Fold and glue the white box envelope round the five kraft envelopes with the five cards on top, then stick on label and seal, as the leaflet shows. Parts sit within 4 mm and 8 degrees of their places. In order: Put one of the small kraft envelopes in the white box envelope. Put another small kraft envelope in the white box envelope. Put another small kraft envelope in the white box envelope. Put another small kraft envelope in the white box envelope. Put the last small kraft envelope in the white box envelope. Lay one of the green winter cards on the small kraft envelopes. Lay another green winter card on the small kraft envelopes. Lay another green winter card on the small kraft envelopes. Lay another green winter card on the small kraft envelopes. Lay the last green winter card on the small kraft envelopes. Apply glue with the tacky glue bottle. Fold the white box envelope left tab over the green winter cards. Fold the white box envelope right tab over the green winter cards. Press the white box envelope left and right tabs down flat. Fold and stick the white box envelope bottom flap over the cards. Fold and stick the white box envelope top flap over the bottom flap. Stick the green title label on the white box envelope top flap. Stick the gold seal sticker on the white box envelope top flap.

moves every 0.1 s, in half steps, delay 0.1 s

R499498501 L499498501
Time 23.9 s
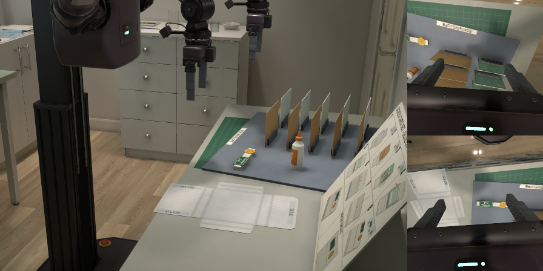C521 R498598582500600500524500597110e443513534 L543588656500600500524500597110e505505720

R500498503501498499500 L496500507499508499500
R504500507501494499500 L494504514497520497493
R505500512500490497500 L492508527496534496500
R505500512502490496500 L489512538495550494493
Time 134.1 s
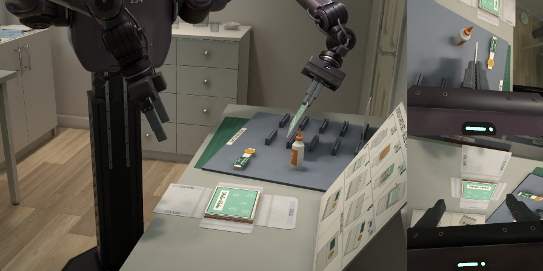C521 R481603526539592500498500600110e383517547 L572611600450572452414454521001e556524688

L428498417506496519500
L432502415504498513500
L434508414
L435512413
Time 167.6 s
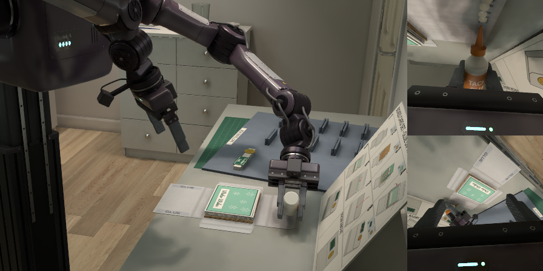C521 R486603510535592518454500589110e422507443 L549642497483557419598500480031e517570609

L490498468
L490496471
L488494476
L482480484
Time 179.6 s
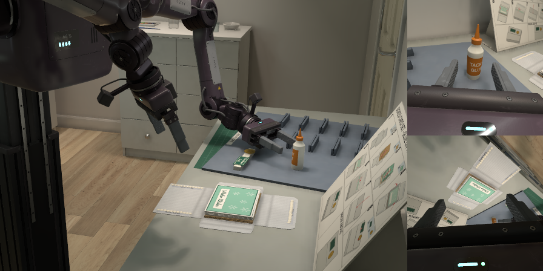C521 R486603510535592518454500589110e421507443 L562636584566515427426500433060e498555651

R493498496500498500500 L497458503499498501497
R493498496 L490462510497496514500
R493500496500498500500 L478478515495494532500
R493500496500496500500 L466494510492490551500
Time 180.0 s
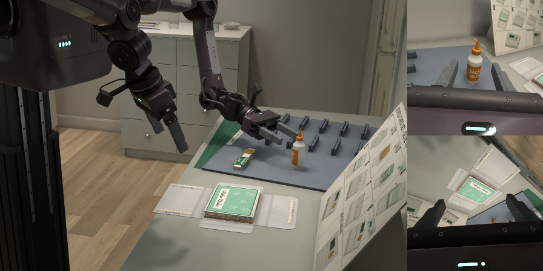C521 R485603509534592519453500588110e420507442 L561630585566519428428493431060e497548653

R493500496 L455506498489484565500
R495500494500498500500 L450508484489476573486
R495498494500498500500 L447508473490470575479
R495498494500498500500 L447510467493464572500
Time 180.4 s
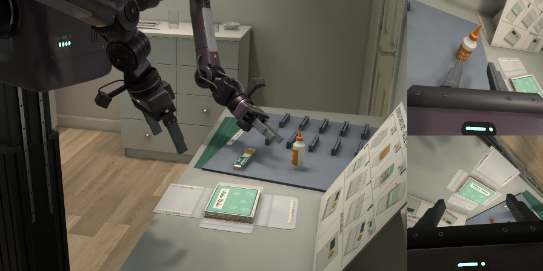C521 R485603508534592519451500587110e419507441 L552631584560546435452455424037e495533656

R493498496500498500500 L446510465495458571493
R493500496500498500500 L446508465496454569500
R493500496499496499500 L447508467498450568493
R493498496 L449508466502446564500
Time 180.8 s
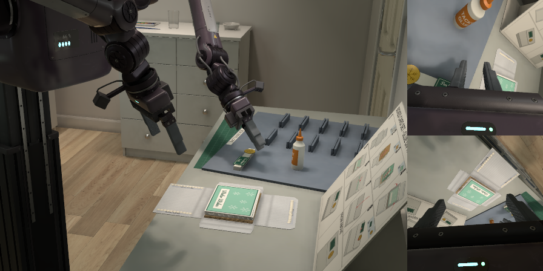C521 R484603507533592520449500586110e418507441 L541634576548572450507440420023e493524656

R496498496500498500500 L446508465506442560493
R496500496 L446508465509438557500
R495500494500498500500 L447506467511434553494
R493498496 L447504467515432549500
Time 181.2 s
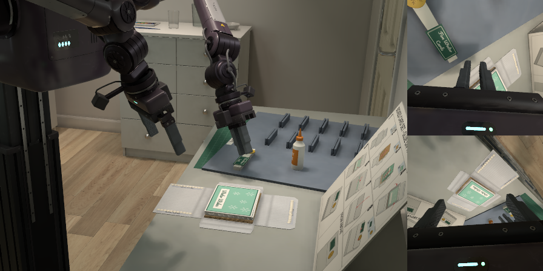C521 R483603506533592520448500585110e417508440 L530635569529591471564459435009e496532655

R493498496501498499500 L447504467520432545500e565614423
R495500494501496499500 L453504470520438536500e560594409
R495500494 L457502472520448530492e554560411
R493498496500498500500 L464502479516460523500e545522428
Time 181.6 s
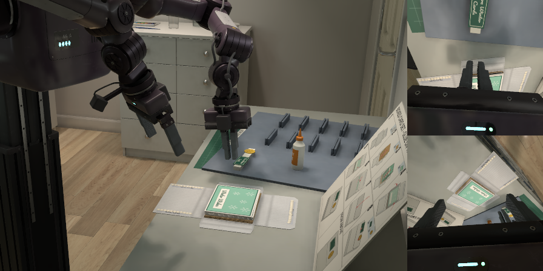C521 R483603505533592521446500584110e415508439 L520636562510599492595488471001e508553642

R492498497 L475500485512472516500e539488450
L485500492505484509500
hold
hold
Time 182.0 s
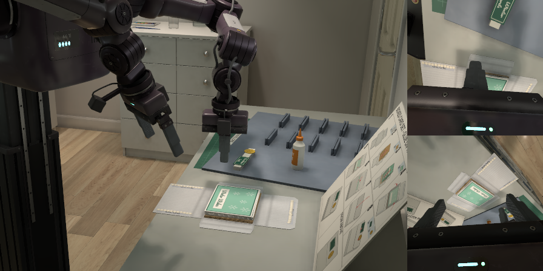C521 R482603504533592522445500584110e414508438 L516636559500600500599499488000e515554631

hold
B500501499
B500509492
B500522481
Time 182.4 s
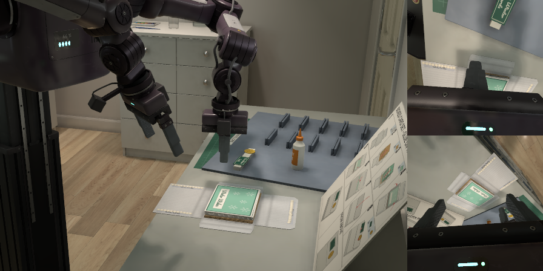C521 R482603504533592522446500584110e414508439 L516636559500600500599500488000e515554631

B501534471
B501538468
B500532474
B500518485
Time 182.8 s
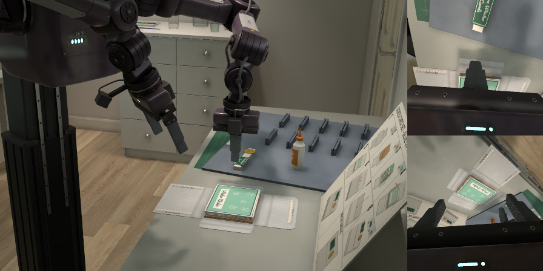C521 R486603510535592519453500588110e412508448 L525636562500600500598500479000e528554632

hold
hold
hold
hold
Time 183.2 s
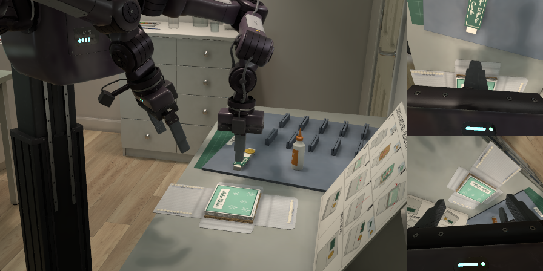C521 R486603509535592518454500589110e411508451 L525636561500600500597500478000e533554632

R507498510499498501500
R504500507
L500500503
hold
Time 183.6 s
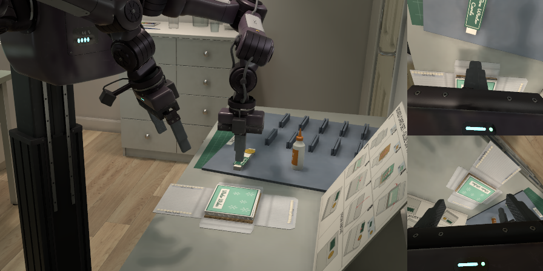C521 R487603511534592518453500589110e412508452 L526637562500600500598500478000e532554633

hold
R497502500500498500500 L496500498
R508514503494492500500 L497512500
R521528505489484502500 L497524500e505498487
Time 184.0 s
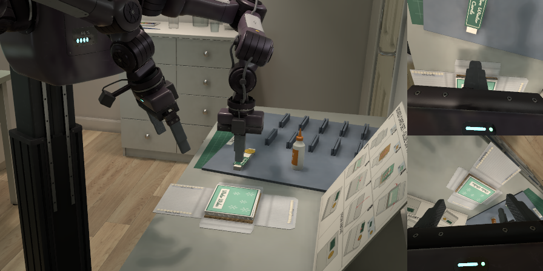C521 R487604510534592518452500588110e412508452 L526637561500600500597500478000e532554633

R534546507481472504500 L497530497e508494485
R542560507479464503497 L499528496500500500500e508494485
R548570507477458505500 L497516497
R551572508476456506496
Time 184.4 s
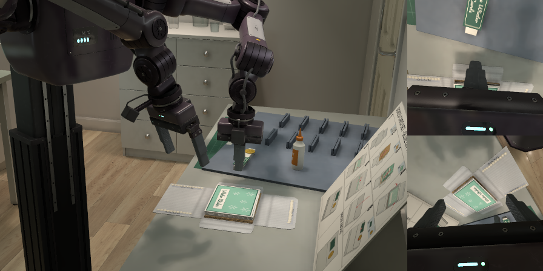C521 R495615511528595512434510574110e427510457 L526643561500600500597500478000e533553630

R551572510476454509500e594526569 L496498501
R551572510478454509500e586528575
R549568509480456508500
R544564506481460509500e563548567
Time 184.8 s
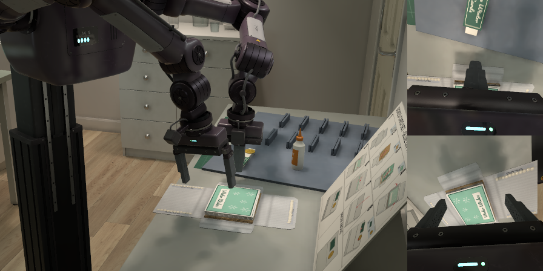C521 R507632514518598504412515544106e447516472 L526643561500600500598500478000e533553630

R535550506486468508500e544554547
R524534502491478505497e527550529
R510516502496488501497e512530513
R500504500497496500497
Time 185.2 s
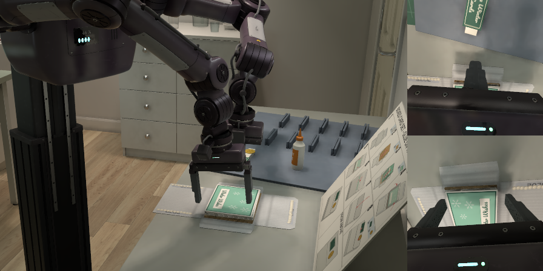C521 R514642515512599498403512523106e457526482 L526643561500600500598500478000e534553630

R497498500499500499497
R497498500
hold
hold
R497514500e503522500 L497514500
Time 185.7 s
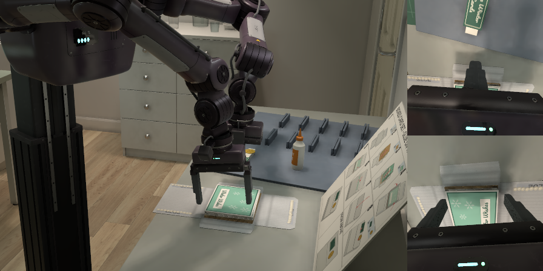C521 R515642515513599497403513522103e457527483 L526643561500600500597500478000e534553630

R497528500e502538496 L497530500
R497530500e500542494 L499534501
R499522501e500536497 L499528501
R499516501e503526500 L497520500
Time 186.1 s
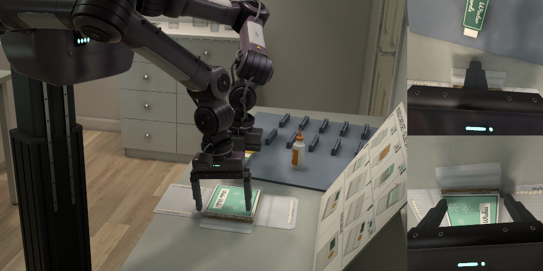C521 R515647515513599497403513522103e457533482 L526649561500600500598500478000e533555630

R497512500e503522500 L497512500
R497512500
R497516500
hold
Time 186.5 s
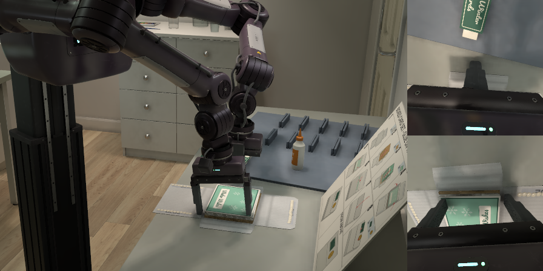C521 R515649515513599497403513522103e457537481 L526651561500600500597500478000e533556629

hold
R496516498500500500500
hold
hold
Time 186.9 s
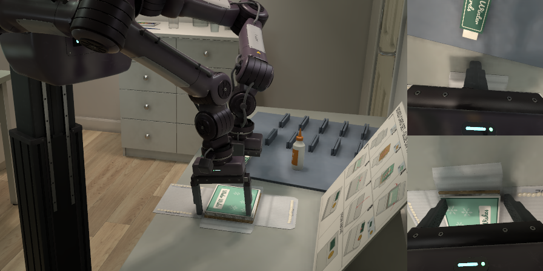C521 R515649515513599497403513522102e457537482 L526651561500600500597500478000e533556629

L497502497
L496500490
L495500486
L495500483
L496500484494500500500
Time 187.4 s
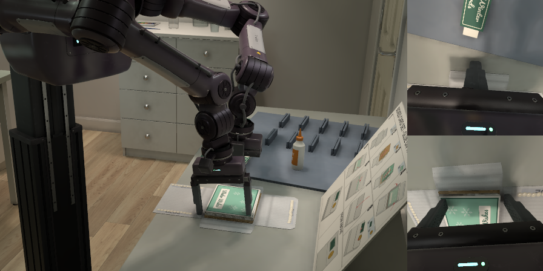C521 R515649515512599497403513521102e457537481 L525651560500600500597500478000e534557628

L496498487484500504500
L495498491479500506500
L497498491476500506500
R497516503 L499498499486500502500
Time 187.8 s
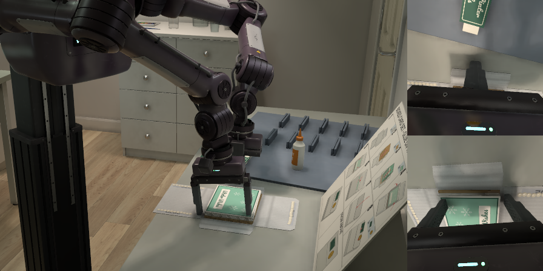C521 R515649515513599497403513522102e457537481 L525651559498600492598500478000e532556632

L501498507504500499500
L502500511519500496500
L501502507521500494500
L497502497517500495500
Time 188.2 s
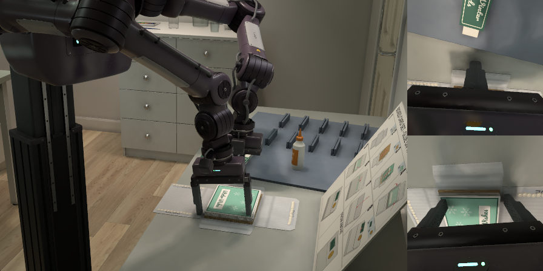C521 R515649515512599497403513521103e457537481 L525651559498600493597500478000e532555633

L496500487
L498500486496500501500
L497498491486500502500
L496498493479500503500
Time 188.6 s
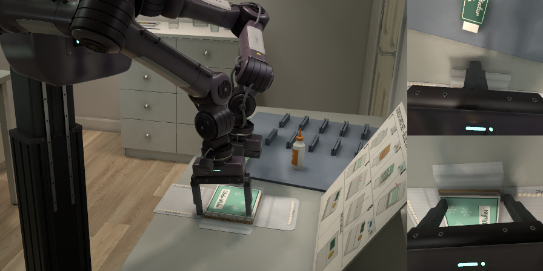C521 R515649515513599497403513521103e457537481 L525651559500600499598500478000e533557628

L497498494476500506500
L496498493471502507500
L496498493466502507500
L496496493463500510500
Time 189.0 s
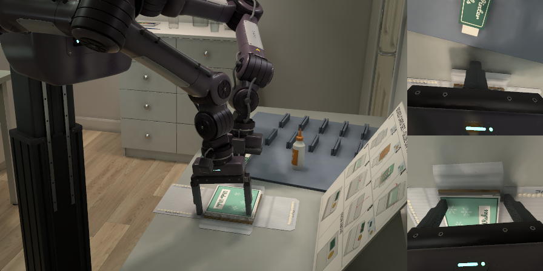C521 R515649515513599497403513521102e457537481 L525651558496598482597500478000e529553639

L497494491463500510500
L496490487472500505500
L496486481487500501500
L494486476
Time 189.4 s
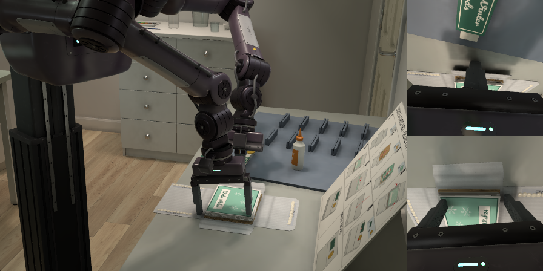C521 R515649515513599497403513521103e457537481 L525650557491590458597500477000e524548649

L493488469
L491492470
L491494470
L494494476
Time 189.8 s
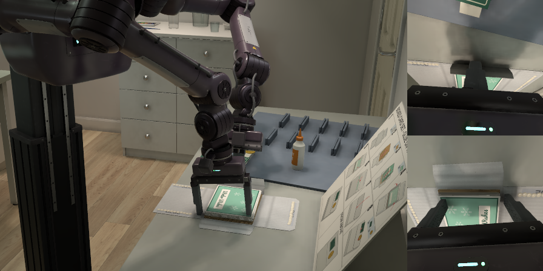C521 R515649515513599497403513521103e457537481 L523647551490590457597500477000e525549647

L495488480
L496484487
L497482491
L496482493
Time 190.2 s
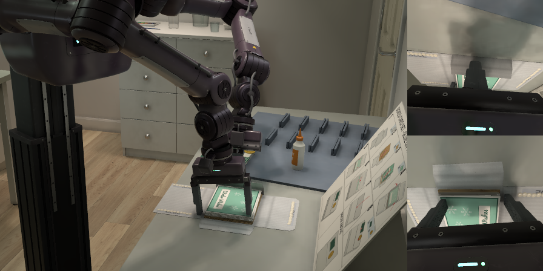C521 R515649515513599497403513521103e457537481 L522645547490590457597500477000e527551644

L497486494
L499494499507500499500
L501506504521500497500e521508461
L501514507531500493500
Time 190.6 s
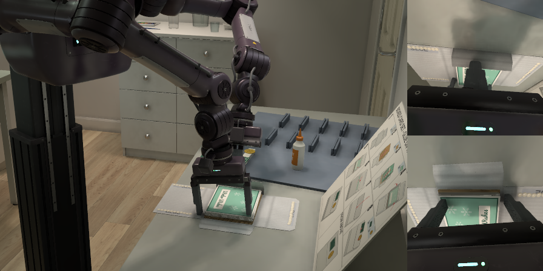C521 R515649515513599497403513521103e457537481 L522642546491591459597500477000e527551643

L502520514539500491500
L501524513539500491500
L499512499536500491500
L496504490531500493500
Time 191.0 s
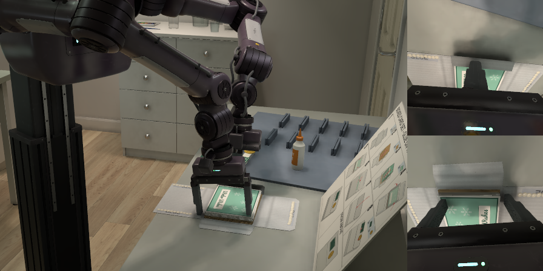C521 R515649515513599497403513521103e457537482 L522645547496598482597500477000e533555629

L495500486523500495500
L495502483513500496500e511502444
L495502483506500497500e508494462
L498500489e504496477
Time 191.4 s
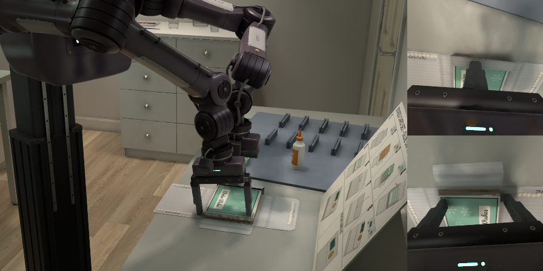C521 R515649515513599497403513521103e457537482 L522646544500600499597500477000e537558614

L497500494e502498490
hold
hold
hold
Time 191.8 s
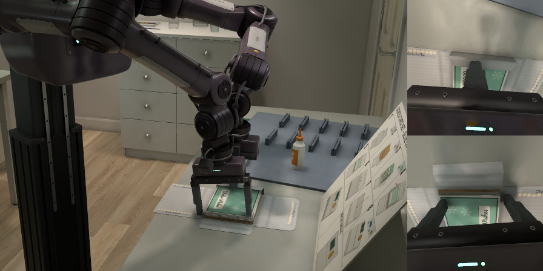C521 R515649515513599497403513521103e457537482 L522646543500600500597500477000e537557611

L499492499
L497484500e504486496
L499482499e506480495
R496514501 L499484499e504484496
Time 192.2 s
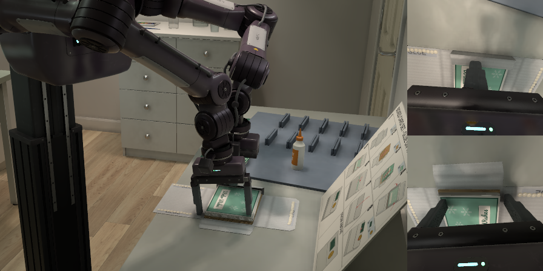C521 R515649515513599497403513521103e457537482 L521644543500600500597500477000e538556611

R496506501 L497484500e504482493
R496496498500500500492 L497484500501500499540e506482495
R495486494500502500500 L499490499500500497540e503486492
R493474490500504500476 L496496498499502493540e503488492
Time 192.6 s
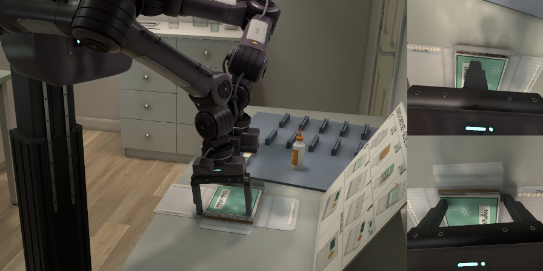C521 R515649515512599497403513521103e457536481 L522641543500600500597500477000e539552610

R491472484 L494500497497502491540
R489476480501502501460 L494502497499500493540e503490489
R487484477501502504500 L499502496499500493540e503490489
R485492473501502504471 L499502496497502491540e503490492
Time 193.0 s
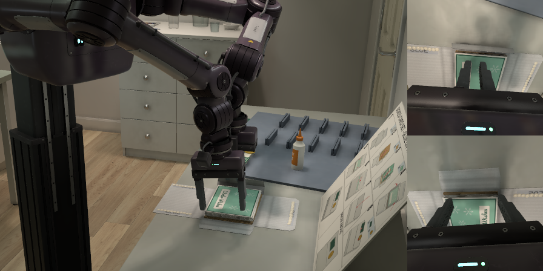C521 R513644511512599497403512523073e455532478 L521641542505600499597495477022e540550609

R483500472503502506500 L497504497497502494540
R481502471501502507478 L497502497499500496540e502494490
R480506470501500507500 L497506500500500497539e502494490
R481506468503500506480 L497506500
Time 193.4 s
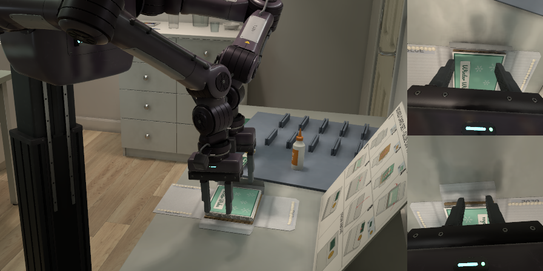C521 R510643505507600498403507525030e453531475 L521642541510600498597490476080e540548607

R480508470503500506500 L497508500500500497500
R481512474501500507488 L496508498499500496500
R485516478501500507500 L497508497
R488520484 L497508500
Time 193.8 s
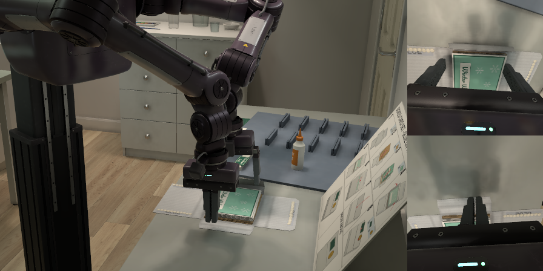C521 R507646499502600499403502525000e451532472 L521643541512599497596488476104e540548606

R493522490 L499518501
R494524497500500500500 L497526500
R497518500 L497522500
R499512499 L497516500
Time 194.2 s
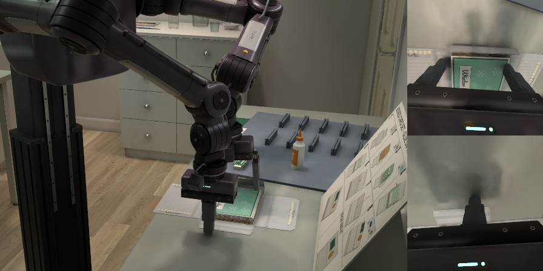C521 R506651496500600500403500524000e451535472 L521647541512599497596488476104e540550605

L497514500
L499512501
R497506500 L499514501500500500500
hold
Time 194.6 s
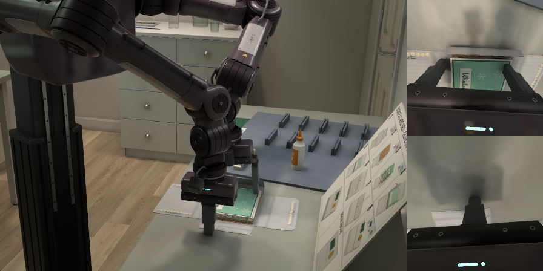C521 R506651496500600500403500524000e451536473 L521649541513599497596487476104e539551605

hold
hold
hold
hold
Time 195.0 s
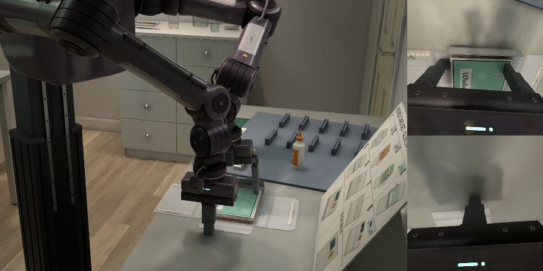C521 R506651496500600500403500524000e451536473 L521649541513599497596487476104e539551605

hold
hold
hold
hold
hold
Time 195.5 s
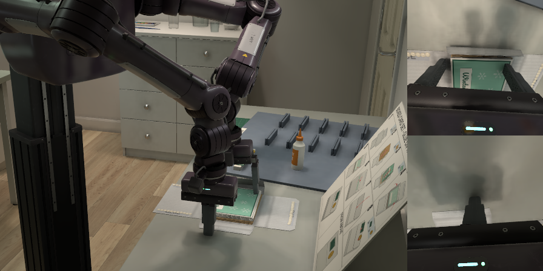C521 R506651496500600500403500524000e451536473 L521649541513599497596487476104e539551605

hold
hold
hold
hold
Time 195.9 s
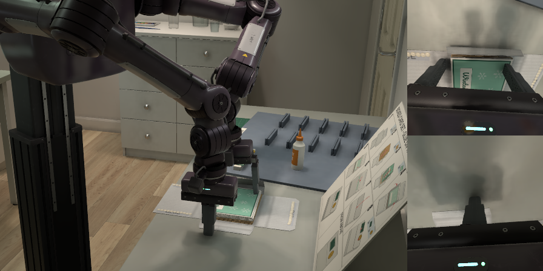C521 R506651496500600500403500524000e451536473 L521649541512599497596487476104e539551605

R498504504
R500502508
R501500516
R502500520503500500500
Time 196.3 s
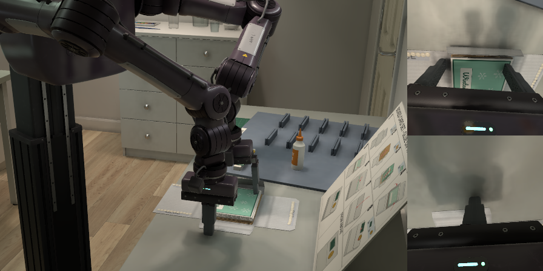C521 R506651497500600500403500525000e451536473 L521649541513599497596487475104e539551605

R501500513509500497500
R501498510519500494500
R500498508524500494500
R500498506523498495500
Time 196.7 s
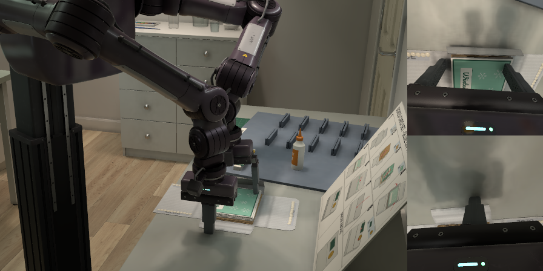C521 R506651498503600508403501525000e449537471 L521649541513599497596487475104e539551605

R499498499504498499500
R496500490487500504500
R496502490480500505500
R499502496480500505500
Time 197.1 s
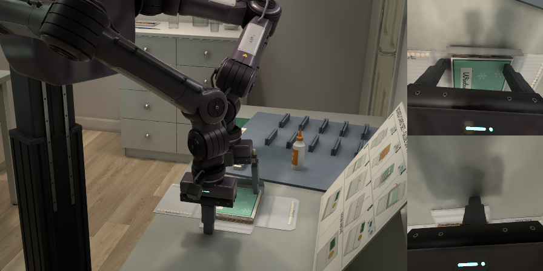C521 R506651497502600508403500524000e448537469 L521649541512599497596487475104e539551605

R500502506487500504500
R502500514497500500500
R502500511509500497500e496502496
R501500507517500495500e485500481
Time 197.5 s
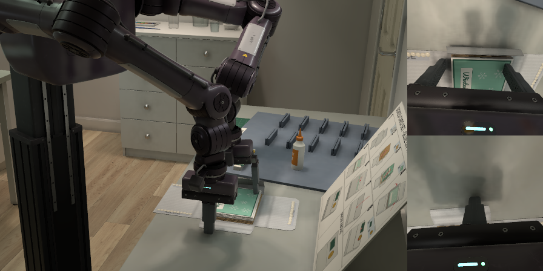C521 R506651498500600500403500524000e451537473 L521649541512599497596487475104e539551605

R501498507524500494500
R500498508527500494500
R500498508531500493500
R500498508537498490500
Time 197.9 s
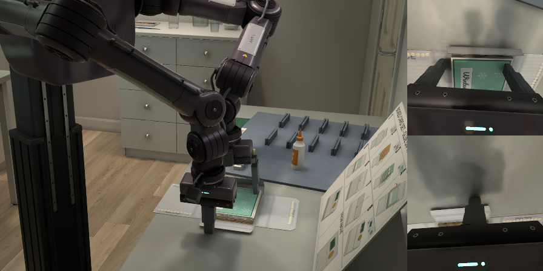C521 R506651498504598517403500525000e447537467 L521649541513599497596487475104e539551605

R501496510539498489500
R501492513534500490500
R504490516521500494500
R503488521
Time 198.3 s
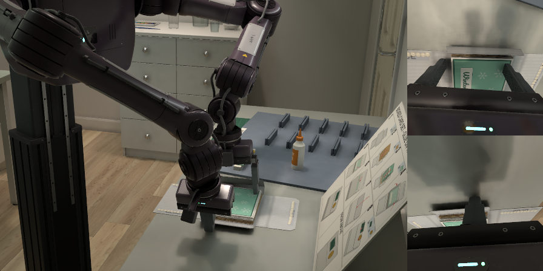C521 R506650500511590541403500525000e438542460 L521649541513599497596487475104e539551605

R506488527
R506490530
R509492530
R507494529
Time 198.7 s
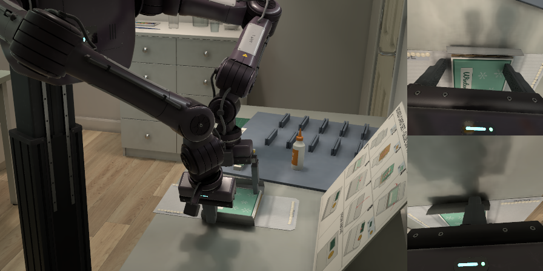C521 R508647506511590543403500524000e438542460 L521649541512599497596487475104e539551605

R505492523
R502488517
R501484510
R501482507
